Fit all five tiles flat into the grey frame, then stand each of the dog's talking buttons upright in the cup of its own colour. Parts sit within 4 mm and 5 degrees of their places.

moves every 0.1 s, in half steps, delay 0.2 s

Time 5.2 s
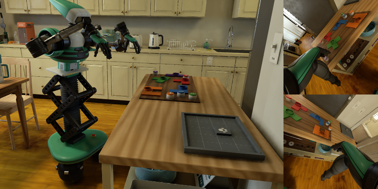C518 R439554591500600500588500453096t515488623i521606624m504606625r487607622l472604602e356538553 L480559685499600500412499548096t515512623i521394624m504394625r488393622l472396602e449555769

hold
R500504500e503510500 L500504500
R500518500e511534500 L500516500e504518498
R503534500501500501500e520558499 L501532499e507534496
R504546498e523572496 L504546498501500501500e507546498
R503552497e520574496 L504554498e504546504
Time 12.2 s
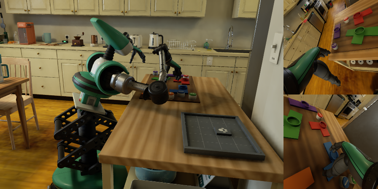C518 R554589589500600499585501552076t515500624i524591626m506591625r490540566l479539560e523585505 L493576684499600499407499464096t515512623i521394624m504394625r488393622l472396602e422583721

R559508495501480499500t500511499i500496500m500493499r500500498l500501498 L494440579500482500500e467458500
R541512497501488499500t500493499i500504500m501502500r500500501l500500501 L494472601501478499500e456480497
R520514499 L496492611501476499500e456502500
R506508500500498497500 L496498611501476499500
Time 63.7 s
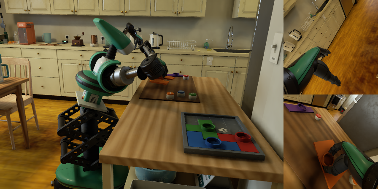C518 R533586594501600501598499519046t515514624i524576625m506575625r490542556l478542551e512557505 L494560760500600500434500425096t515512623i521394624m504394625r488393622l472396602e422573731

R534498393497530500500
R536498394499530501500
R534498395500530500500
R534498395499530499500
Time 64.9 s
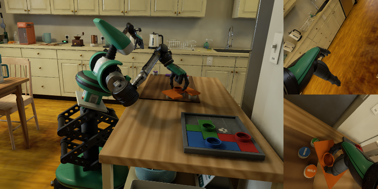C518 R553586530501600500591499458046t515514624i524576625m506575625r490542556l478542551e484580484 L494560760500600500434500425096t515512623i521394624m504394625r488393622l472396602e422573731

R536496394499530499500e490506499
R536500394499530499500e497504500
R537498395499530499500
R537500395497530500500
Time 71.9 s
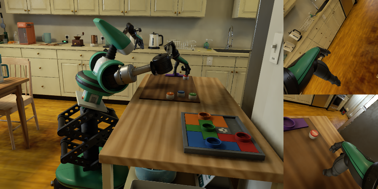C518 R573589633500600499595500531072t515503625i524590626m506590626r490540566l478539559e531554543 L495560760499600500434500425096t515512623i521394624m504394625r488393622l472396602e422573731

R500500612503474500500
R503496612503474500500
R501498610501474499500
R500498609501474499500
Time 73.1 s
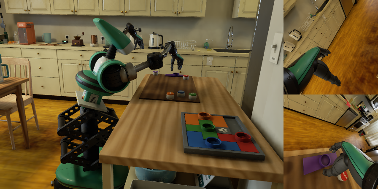C518 R572592685500600499574500567072t515503625i524590626m506590626r490540566l478539559e523560591 L494560760499600500434500425096t515512623i521394624m504394625r488393622l472396602e422573731

hold
hold
R506514500
R510528498
R508534500
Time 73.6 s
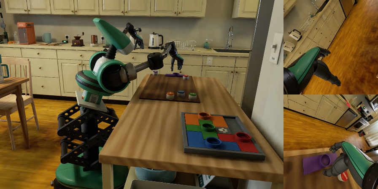C518 R572592685500600500574500567072t515503625i524590626m506590626r490540566l478539559e523560590 L494560760500600500434500425096t515512623i521394624m504394625r488393622l472396602e422573731

R503528500
R500520500
R499512499
hold
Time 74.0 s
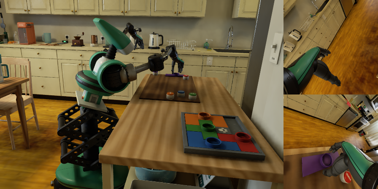C518 R574598685500600500574500567072t515503625i524590626m506590626r490540566l478539559e524563590 L494560760499600500434500425096t515512623i521394624m504394625r488393622l472396602e422573731

hold
hold
R500500500t500505500i500495500m500495500
R500502500t500511500i500490500m500489500
Rt500511500i500489500m500488500
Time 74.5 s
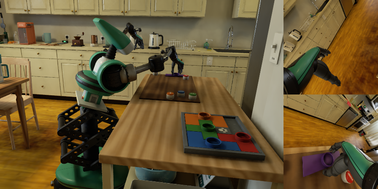C518 R574600684500600500574500567072t515503625i524590626m506590626r490540566l478539559e525564589 L494560760500600500434500425096t515512623i521394624m504394625r488393622l472396602e422573731

Rt500511500i500489500m500488500
Rt500510500i500488500m500487500
Rt500499500i500499500m500499499
Rt500508499i499498499m500498498r500500499
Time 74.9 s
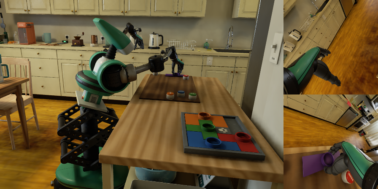C518 R574600685500600500574500567050t515513625i524579626m506578626r490540566l478539559e525564590 L494560760499600500434500425096t515512623i521394624m504394625r488393622l472396602e422573731

Rt501517497i499496498m500495497r500500497l501501498
R500496500t501522496i499492498m500491497l501501497
R500486500t501519497i499491499r500500497
R499472499t501520496i499488498m500488497r500500497l501501498
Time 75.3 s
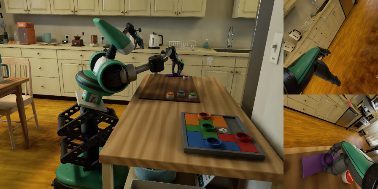C518 R574600684500600500574500567048t515515624i524578625m506577625r490540564l479539558e525564590 L494560760499600500434500425096t515512623i521394624m504394625r488393622l472396602e422573731

R497452497r500500497l501500498
R498438490501502499500r500500497l500500498e492464500
R504444455501510499500i499489499r500500497l500500498e513464460
R512464413500518500500e532474413
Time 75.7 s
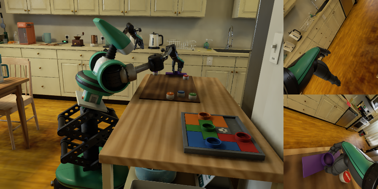C518 R574593684500600500574500567047t515515624i524577625m506576625r490540561l479540555e523560590 L494560760499600500434500425096t515512623i521394624m504394625r488393622l472396602e422573731

R516482389500522500500r500501497l500501498e537482390
R516496383499522501500
R514498385499522501500
R511498385499522501500t502521496r500501499l500501499
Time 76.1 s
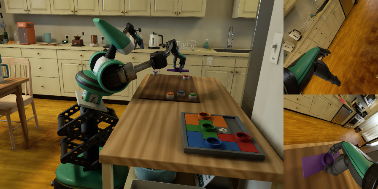C518 R576587667501600500582499557047t515515624i525577625m507576625r490541558l478541552e530555570 L494560760499600500434500425096t515512623i521394624m504394625r488393622l472396602e422573731

R511498385500522500500e505494401
R511500385500522500500
R514500385499522501500i498489498r500501499
R514500385499522501500
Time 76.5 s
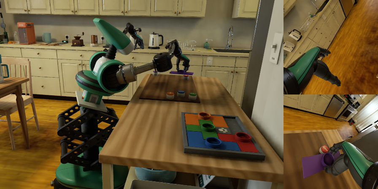C518 R579587643502600500590498543047t515515624i525577625m507576625r490542557l478542551e532555549 L494560760500600500434500425096t515512623i521394624m504394625r488393622l472396602e422573731

R514500385499524501500e483508416
R511500385499522501500e479506420
R511498385499522501500e474510422
R513498383499522501500e472514425
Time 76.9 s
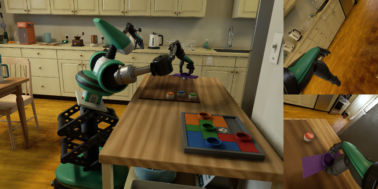C518 R581587622502600500595498530047t515515624i524577625m507576625r490542556l478542551e530557535 L494560760499600500434499425096t515512623i521394624m504394625r488393622l472396602e422573731

R514500385499522501500e469514430
R513498386500522500500e465516432
R511500388500522500500e465520438
R513500386499522501500t503521497r499501500e464518445
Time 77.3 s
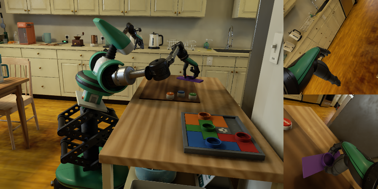C518 R584587598501600500599499515047t515514624i524577625m507576625r490542556l478542551e524559519 L494560760500600500434500425096t515512623i521394624m504394625r488393622l472396602e422573731

R513498386499522501500
R513500386500524500500
R511498388500522500500
R511500388499522501500
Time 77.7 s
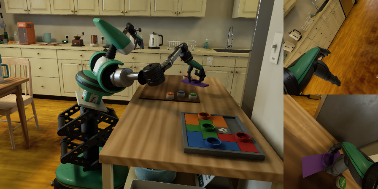C518 R586587574501600500600499498047t516514624i524576625m507575625r490543556l478542551e516563506 L494560760499600500434500425096t515512623i521394624m504394625r488393622l472396602e422573731

R513500386499522501500
R514498388499522499500
R513498389499522499500
R511500388500522500500t501522496m499490498
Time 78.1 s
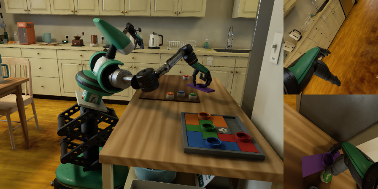C518 R590587547500600500598500480047t517514624i524576625m506575625r489543556l478542551e506569496 L494560760500600500434500425096t515512623i521394624m504394625r488393622l472396602e422573731

R511500388500522500500
R513498386500522500500
R511498388500522500500
R511498388499522499500
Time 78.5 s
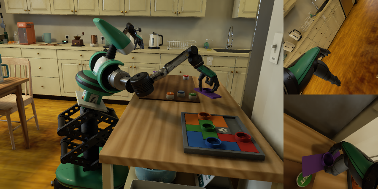C518 R592587523501600500594499465047t516514624i524576625m506575626r489543556l478542551e501572492 L494560760500600500434500425096t515512623i521394624m504394625r488393622l472396602e422573731

R511500388499522499500
R513500389499522499500
R513498389500522500500t500522496
R513498386500522500500
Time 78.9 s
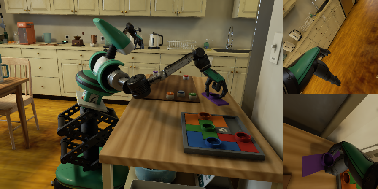C518 R595587499501600500587499450047t516514624i524576625m506575626r489543556l478542551e498574490 L494560760500600500434500425096t515512623i521394624m504394625r488393622l472396602e422573731

R514498388499524499500e512488508
R513500389499522499500e515482511
R512500393499522499500e520480516 Le502502504
R511502401499520499500e526482522
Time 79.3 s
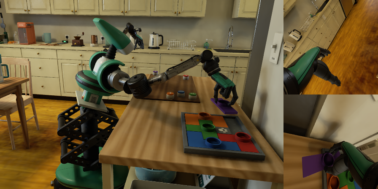C518 R598587478500600500579500438047t515514624i524576625m506575626r489543556l478542551e500573491 L494560760499600500434500425096t515512623i521394624m504394625r488393622l472396602e421572731

R511504420497516500500
R509508443499512499500
R505510469
R502512489497502497500
